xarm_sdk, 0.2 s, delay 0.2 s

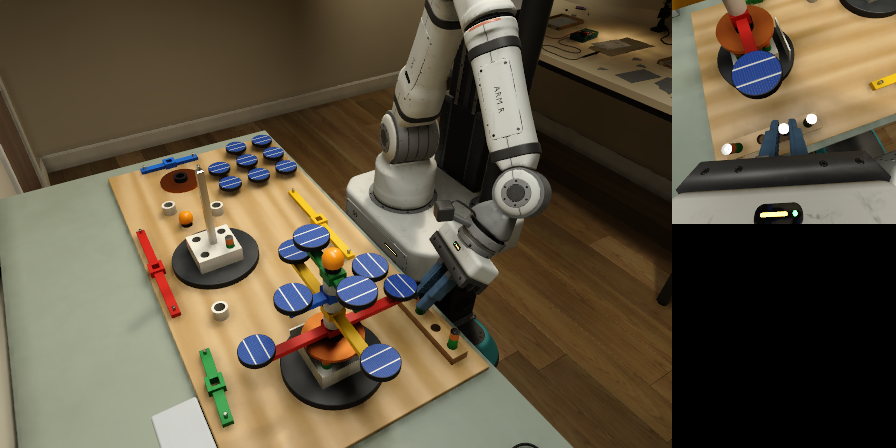R 306 376 906, 57 -15 -81, -26 -97 0, 13. Camera 708 792 1508, -39 -67 -63, -87 50 0
arm.set_servo_cartesian([305.6, 376.5, 906.5, -179.9, -36.1, -15.2])
arm.set_gripper_position(98)

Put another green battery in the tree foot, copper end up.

arm.set_servo_cartesian([299.2, 348.9, 969.4, -179.9, -36.1, -23.3])
arm.set_gripper_position(0)
